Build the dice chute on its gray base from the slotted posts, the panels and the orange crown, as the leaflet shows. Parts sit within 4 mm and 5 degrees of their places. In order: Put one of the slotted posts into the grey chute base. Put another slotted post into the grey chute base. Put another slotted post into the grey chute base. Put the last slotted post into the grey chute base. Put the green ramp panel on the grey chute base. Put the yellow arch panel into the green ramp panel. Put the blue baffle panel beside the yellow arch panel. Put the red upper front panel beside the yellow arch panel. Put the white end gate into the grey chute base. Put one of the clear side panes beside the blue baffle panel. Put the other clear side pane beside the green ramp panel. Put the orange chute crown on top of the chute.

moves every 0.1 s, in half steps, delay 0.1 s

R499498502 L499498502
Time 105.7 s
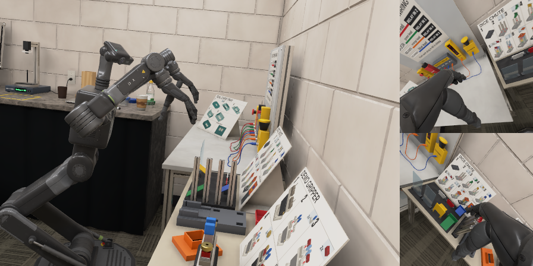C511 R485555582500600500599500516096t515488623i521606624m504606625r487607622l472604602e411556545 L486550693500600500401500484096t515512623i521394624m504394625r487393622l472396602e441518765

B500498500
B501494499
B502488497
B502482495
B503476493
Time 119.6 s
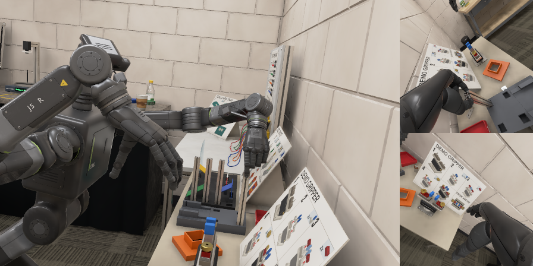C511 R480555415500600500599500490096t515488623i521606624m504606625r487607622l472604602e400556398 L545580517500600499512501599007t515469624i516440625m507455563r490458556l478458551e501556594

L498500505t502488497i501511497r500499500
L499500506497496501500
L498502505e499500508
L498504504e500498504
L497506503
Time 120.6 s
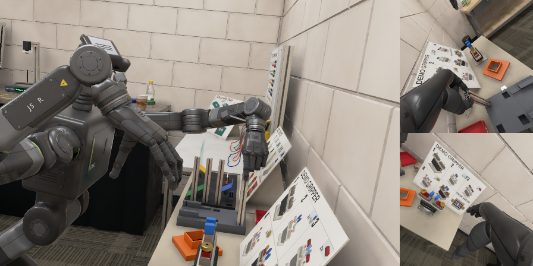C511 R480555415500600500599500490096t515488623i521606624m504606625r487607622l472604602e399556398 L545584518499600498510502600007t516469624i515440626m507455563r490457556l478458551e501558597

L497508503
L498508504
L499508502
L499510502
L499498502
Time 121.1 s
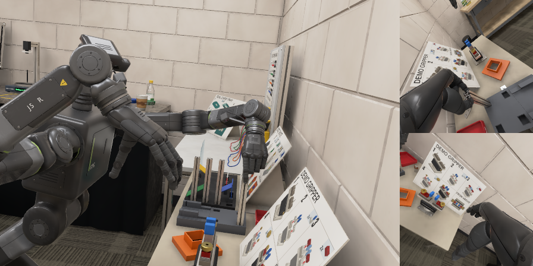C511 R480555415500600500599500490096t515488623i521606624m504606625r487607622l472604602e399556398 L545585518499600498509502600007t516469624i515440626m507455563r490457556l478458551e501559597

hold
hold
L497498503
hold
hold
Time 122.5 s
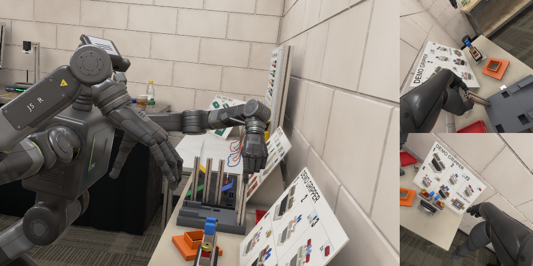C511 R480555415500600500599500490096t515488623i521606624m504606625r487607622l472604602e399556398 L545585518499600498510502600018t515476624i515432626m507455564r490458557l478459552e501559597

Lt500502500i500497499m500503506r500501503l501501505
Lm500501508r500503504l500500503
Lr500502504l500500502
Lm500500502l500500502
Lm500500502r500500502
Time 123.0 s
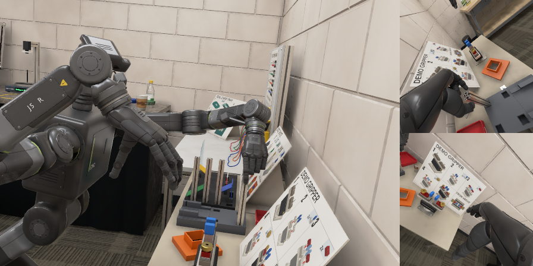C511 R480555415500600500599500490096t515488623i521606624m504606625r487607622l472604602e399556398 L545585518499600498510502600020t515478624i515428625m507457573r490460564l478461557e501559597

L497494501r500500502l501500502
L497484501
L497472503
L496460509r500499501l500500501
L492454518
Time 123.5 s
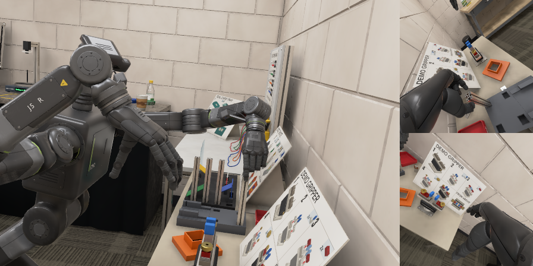C511 R480555415500600500599500490096t515488623i521606624m504606625r487607622l472604602e399556398 L545579518499600498510502600021t515478624i515428625m507457574r490460566l479461559e501557596

L484464541
L474478563
L464488587500502500500e483504589
L458488600
L456488605502502501500
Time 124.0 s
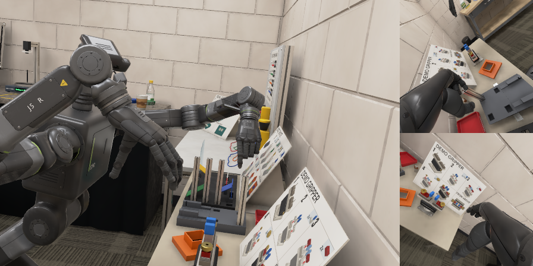C511 R480555415500600500599500490096t515488623i521606624m504606625r487607622l472604602e400556398 L539575534500600498510502599021t515478624i515428625m507457574r490460566l478461560e498556612

L456490605
L459490598502502501500
L464494587
L473508567502502501500
L482520547e478510540
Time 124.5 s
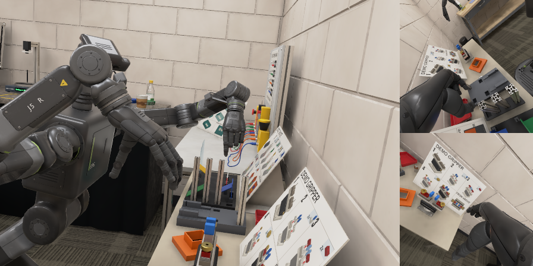C511 R480555415500600500599500490096t515488623i521606624m504606625r487607622l472604602e400557398 L530574556500600499511501599021t515478624i515428625m507457574r490460566l478461560e490560631

L490526524
L495522511
L497512503
L498506504
hold
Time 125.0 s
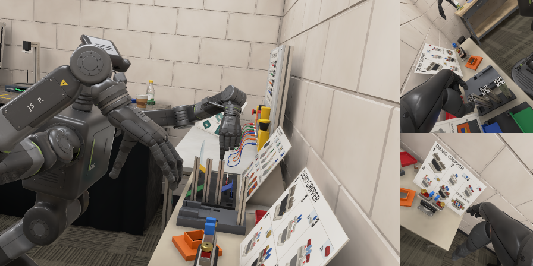C511 R480555415500600500599500490096t515488623i521606624m504606625r487607622l472604602e399556398 L529579559499600500512501599021t515478624i515428625m507457574r490460566l478461560e488562635

hold
L499498502
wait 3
L499506502
L499516502t500497500i500502500
L499532502
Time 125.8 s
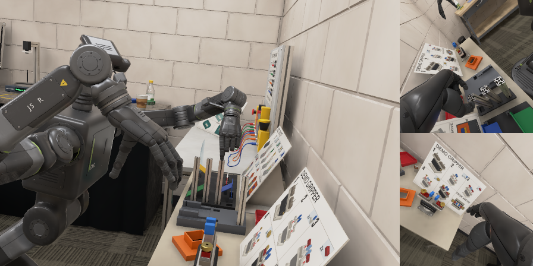C511 R480555415500600500599500490096t515488623i521606624m504606625r487607622l472604602e399556398 L529580559499600500512500599020t515478624i515429625m507457574r490460566l478461560e488563635

L499538502t500493499i501506499m500499498r500500498l501500498
L499534502t500499500i500499500m500499500r500501500l501500500
L499520502t500496499i500503499m500500499r500500499
L499510502t500502501i500499501m499500501r500500501l500500501
Lt500498500i500502500
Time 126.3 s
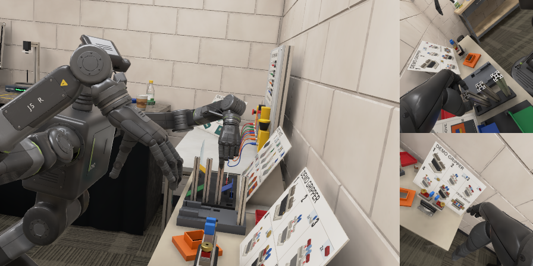C511 R480555415500600500599500490096t515488623i521606624m504606625r487607622l472604602e399556398 L529587559499600500512500599015t515473624i515431625m506457574r490460566l479461559e488566636

Lt501494499i501505499m500500498r500500498l500500498
Lt500498500i500501500m500500501r500500501l500501500
Lt499497501i499502501m500500501r500500501l500500501
Lt499498501r500500501l500500501
Lt500496500i500504500
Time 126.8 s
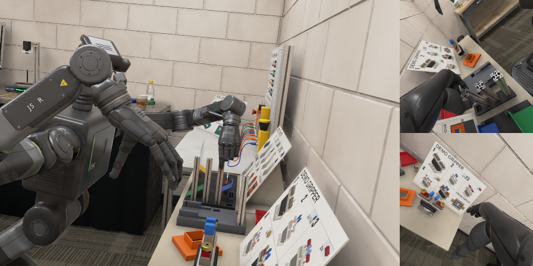C511 R480555415500600500599500490096t515488623i521606624m504606625r487607622l472604602e399556398 L529587559499600500512500599008t515469625i515434626m506457574r490460566l478461560e488566636

Lt500494500i500506500
Lt500497500
Lt500496499i500504499
Lt501491497i501508497m500500498r500499498l501500498
Lt501487495i502511496m500500497r500500497
Lm500500497r500500497l501500497
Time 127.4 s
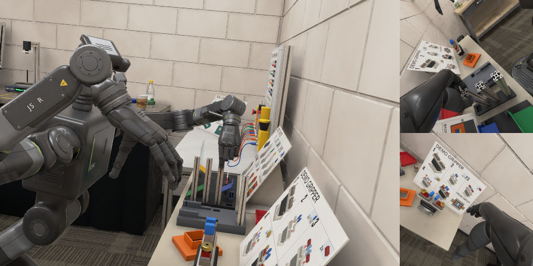C511 R480555415500600500599500490096t515488623i521606624m504606625r487607622l472604602e399556398 L529587559499600500512500599005t515467625i515437625m506456573r490460564l479461558e488566636

Lt501487496i502512496m500500497r500500497
Lm500500497r500500497l501500497
Lm500500497r500500497
hold
L499496502m500500497r500500497l500500498
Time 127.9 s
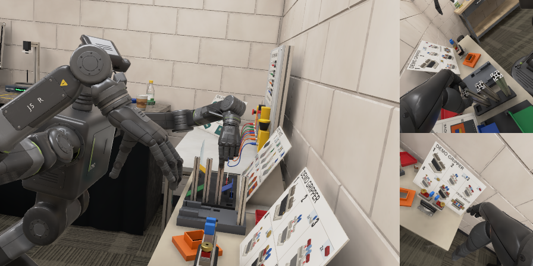C511 R480555415500600500599500490096t515488623i521606624m504606625r487607622l472604602e399556398 L529587559499600500512500599005t515467624i515437625m506456568r490460560l480461554e488566636

L499492502
L497484501
L497474501m500500497r500499498l500499499
L500464500
L503456497
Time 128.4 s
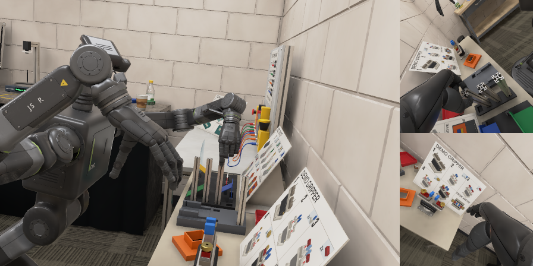C511 R480555415500600500599500490096t515488623i521606624m504606625r487607622l472604602e399556398 L530582558500600500511501599005t515466624i515437625m506456564r491459557l479460552e488564635

L508456491m500499498r499499499l500499499
L518458479e516470470
L530466467
L541474452i502512497r500498499l500499499
L549486443
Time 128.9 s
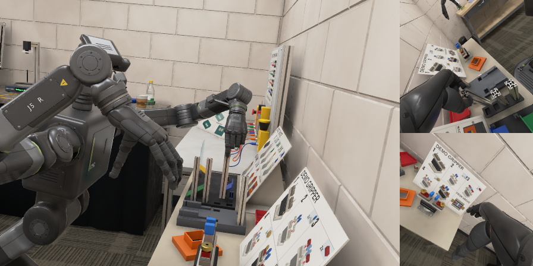C511 R480555415500600500599500490096t515488623i521606624m504606625r487607622l472604602e400556398 L535575552499600500512501599006t515466624i515437625m506455562r490458556l478459551e493558626

L553494440
L548502447
L540508454
L530514467
L520518478
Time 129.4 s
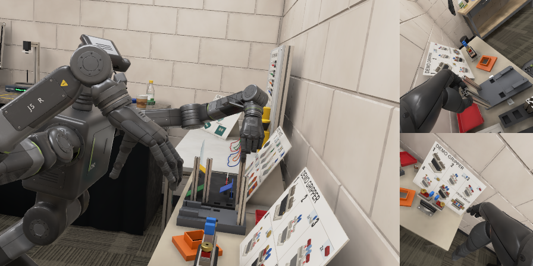C511 R480555415500600500599500490096t515488623i521606624m504606625r487607622l472604602e399556398 L546576539499600500512500599005t515466624i516437626m506455562r490457556l478458551e499556609

L511520490
L503518497
L500512500
L497506501
hold
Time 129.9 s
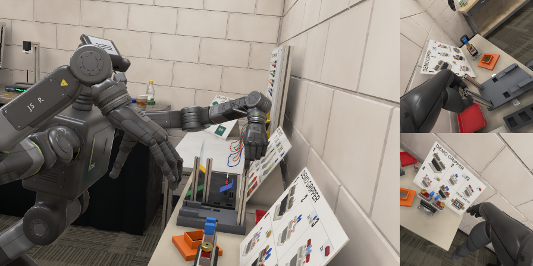C511 R480555415500600500599500490096t515488623i521606624m504606625r487607622l472604602e399556398 L548580537499600500512500599005t515466624i516437626m506455562r490457556l478458551e500558607

hold
L498498504
Lt502488496
hold
hold
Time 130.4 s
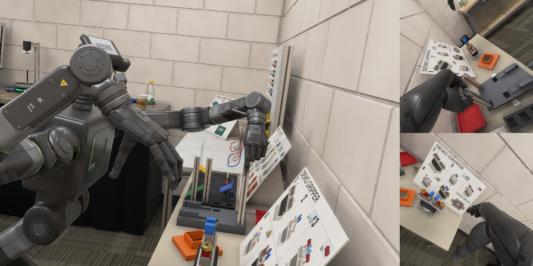C511 R480555415500600500599500490096t515488623i521606624m504606625r487607622l472604602e399556398 L548580537499600500512500599005t515466624i516437626m506455562r490457556l478458551e500559607

L498498505497500501500
L497498507496498500500
L496500509494496499500
L496500509494496499500
L496502509493496501500
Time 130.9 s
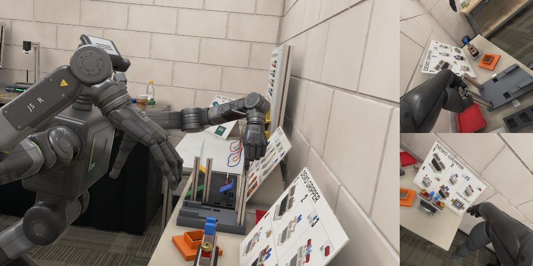C511 R480555415500600500599500490096t515488623i521606624m504606625r487607622l472604602e399556398 L548581538500600496510504599005t515466624i516437626m506455562r490457556l478458551e499560610

L497502507
L498504505496498500500
L498504504
L498506504e500500504
L497508503e501498503
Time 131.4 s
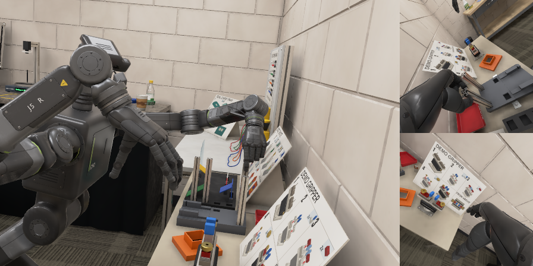C511 R480555415500600500599500490096t515488623i521606624m504606625r487607622l472604602e400556398 L548582539499600493508507599005t515466624i516436626m506455562r490457556l478458551e498562613

L497508503
L497510501
L499508502
L499508502
L497508503
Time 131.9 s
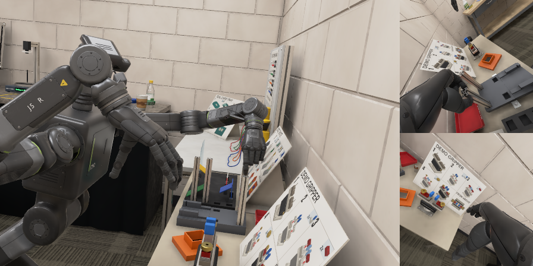C511 R480555415500600500599500490096t515488623i521606624m504606625r487607622l472604602e399556398 L548585539499600493508507599005t515466624i516436626m506455562r490457556l478458551e498563613

L497508503
L498508504
L499508502
hold
hold
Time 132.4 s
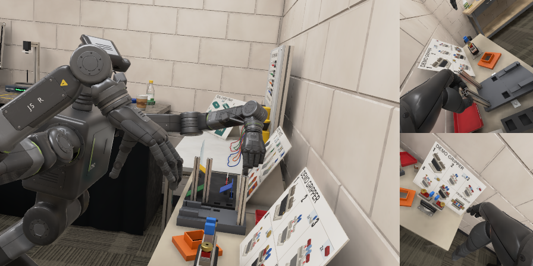C511 R480555415500600500599500490096t515488623i521606624m504606625r487607622l472604602e399556398 L548587539499600493508507599006t515466624i515436626m506455562r490457556l478458551e498564614

hold
Lt501494498i500506498
Lt500499500i500501500
Lt500501500i500499500
Lt500501500i500498500
Lt500502500i500498500
Lt500503500i500497500
Lt500509500i500493500m500501504r500502504l500501503
Li500495500m500501506
Lt500506500m500500506r500502507l501502506
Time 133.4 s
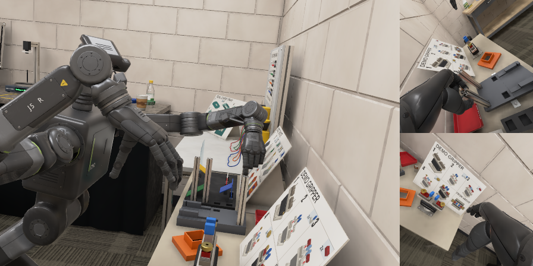C511 R480555415500600500599500490096t515488623i521606624m504606625r487607622l472604602e399556398 L548588538499600493508507599016t515473624i515430626m506456564r490458558l478459552e498564614

Lm500500506l500501503
Lm500500506r500501504
Lt500501500r500500502l500500502
Lr500500502
Lm500500501r500500502
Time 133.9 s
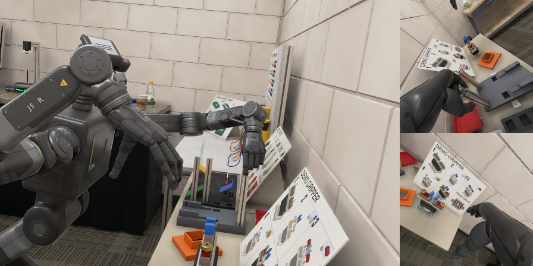C511 R480555415500600500599500490096t515488623i521606624m504606625r487607622l472604602e399556398 L548587539499600493508507599020t515477624i515428626m506456573r490460564l478460557e498564614

L497490503l501500502
L497476503
L497456503
L494442504l500501501
L480446515502502501500
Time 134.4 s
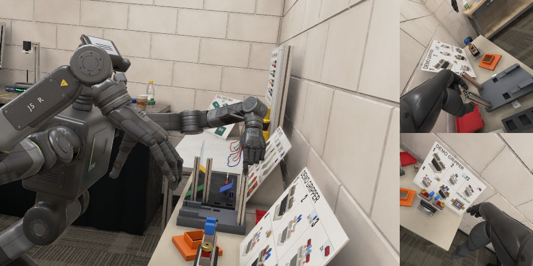C511 R480555415500600500599500490096t515488623i521606624m504606625r487607622l472604602e399556398 L547579539499600493508507599021t515478624i515428626m506456574r490460566l479461560e498561613

L458460532503502499500
L434476550504502500500e475492568
L415484563504502500500e465500585
L404486569506504501500e457500588
L403486567504504500500e456502581
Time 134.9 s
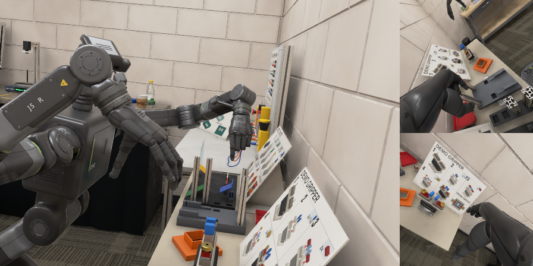C511 R480555415500600500599500490096t515488623i521606624m504606625r487607622l472604602e399556398 L532574550500600497510503599021t515478624i515428626m506456574r490460566l479461560e492559628

L418496558504504500500
L439510543504502500500
L461522529
L483526514
L493522506
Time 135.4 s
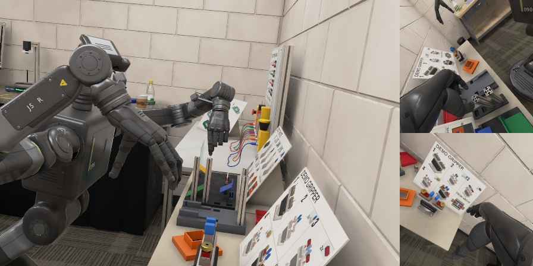C511 R480555415500600500599500490096t515488623i521606624m504606625r487607622l472604602e400556398 L518577560501600500511500599021t515478624i515428626m506456574r490460566l479461560e484562641

hold
L499502502
L499500502
hold
hold
hold
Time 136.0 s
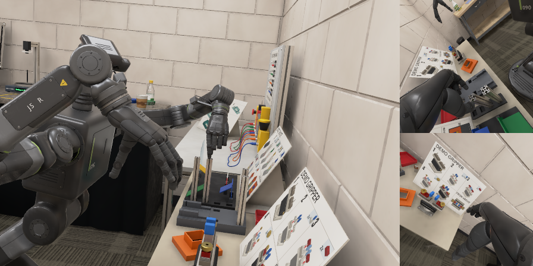C511 R480555415500600500599500490096t515488623i521606624m504606625r487607622l472604602e400556398 L518579560500600500512500599021t515478624i515428626m506456574r490460566l479461560e484563641

hold
L499506502
L499516502t500498500i499503499
L499530502t500496500i500505499l500500499
L499536502t500498500i500503500
L498534504t500497500i500503500
L498524504t500501500i500499500l501500500
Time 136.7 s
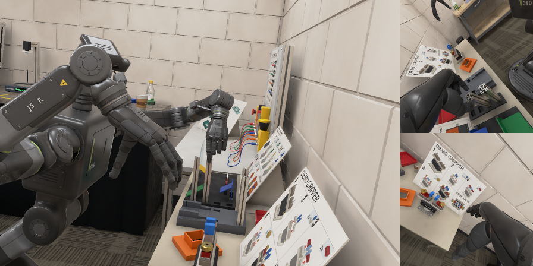C511 R480555415500600500599500490096t515488623i521606624m504606625r487607622l472604602e399556398 L518585560500600500512500599016t515475624i515432625m506456574r490460566l478461559e483566642

L498510504500502500500
L499502502t500501500i500499500
hold
Lt500497500i499502500
Lt500495500i500504500
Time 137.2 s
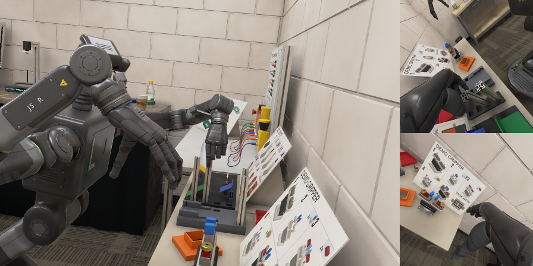C511 R480555415500600500599500490096t515488623i521606624m504606625r487607622l472604602e399556398 L518587560500600500512500599017t515475624i515431625m506456574r490460566l479461559e483567642

Lt500495500i500504500
Lt500495500i500505500
Lt500496500i500505500
Lt500496500i500505500
Lt500499500i500502500
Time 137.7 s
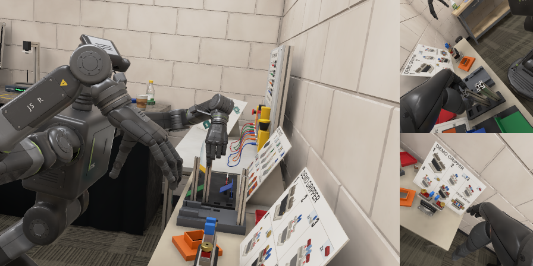C511 R480555415500600500599500490096t515488623i521606624m504606625r487607622l472604602e399556398 L518587560500600500512500599008t515469625i515437626m506456574r490460566l479461559e483567642

Lt501494498i501505498m500500499r500500499l500500499
Lt501490497i502509497m500500497r500500497l500500498
Lt501488496i502511496l501500497
Lm500500497r500500497
Li501511497m500500497r500500497l501499497
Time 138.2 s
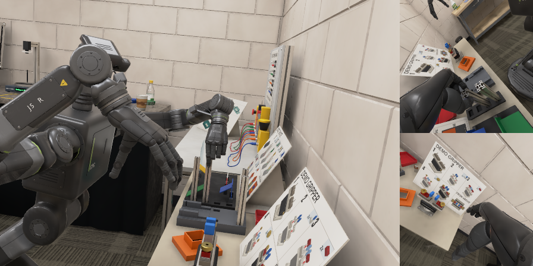C511 R480555415500600500599500490096t515488623i521606624m504606625r487607622l472604602e399556398 L518587560500600500512500599006t515468624i516438625m507456570r490460563l480461556e483567642

Lm500500497r500500497
Lm500500497r500500497l500500498
Lm500500497r500500497l500500498
hold
L499496502m500500497r500499498l500499498
L499492502
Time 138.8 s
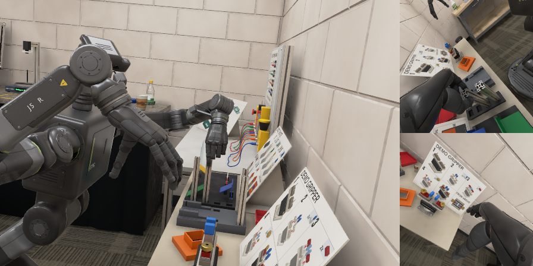C511 R480555415500600500599500490096t515488623i521606624m504606625r487607622l472604602e399556398 L518587560500600500512500599006t515468624i515438625m507456566r491460558l479460553e483567642

L497484501
L497474501m500499498r499499499l500499499
L498464499e505478493
L500458496
L502456486r500499499
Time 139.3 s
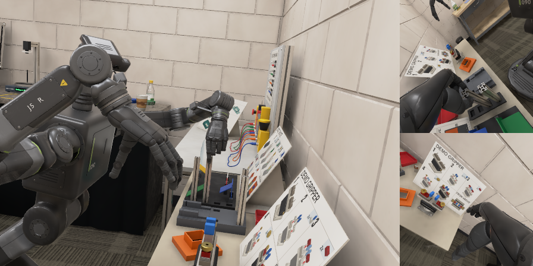C511 R480555415500600500599500490096t515488623i521606624m504606625r487607622l472604602e399556398 L518582559500600500512500599006t515468624i515438625m507455563r490459557l478459551e484564641

L505458469
L508466451
L512476433
L515486417
L517492407e537480427
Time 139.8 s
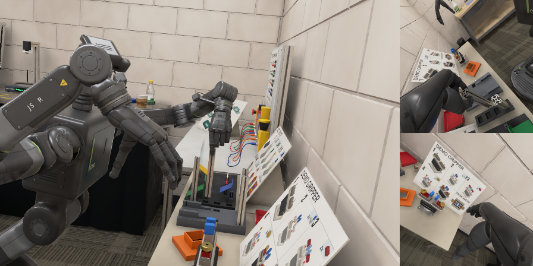C511 R480555415500600500599500490096t515488623i521606624m504606625r487607622l472604602e399556398 L520574548500600500513500599006t515468624i515438625m507455563r490458556l478459551e492559629

L517494402e535482421
L515498406498498499500e529484423
L512502418e524492432
L510508437e517498446
L508514453498500499500e511504459
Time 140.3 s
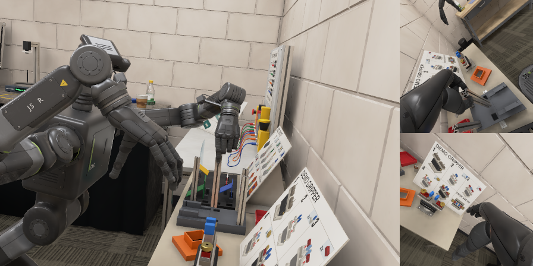C511 R480555415500600500599500490096t515488623i521606624m504606625r487607622l472604602e399556398 L524574526499600500512500599006t515468624i515438625m507455563r490458556l478459551e498556612

L505520469e507508475
L503520484
L500520496
L498512499
L497506501
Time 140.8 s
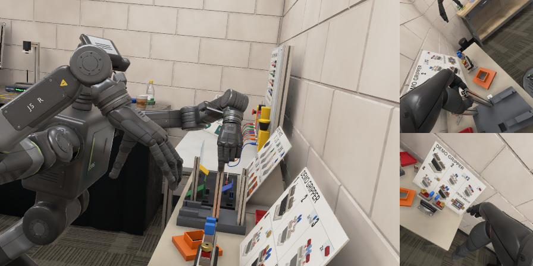C511 R480555415500600500599500490096t515488623i521606624m504606625r487607622l472604602e399556398 L526579520500600499512501599006t515468624i515438625m507455563r490458556l478459551e499558608

hold
hold
hold
L498498504
L498500505497500501500
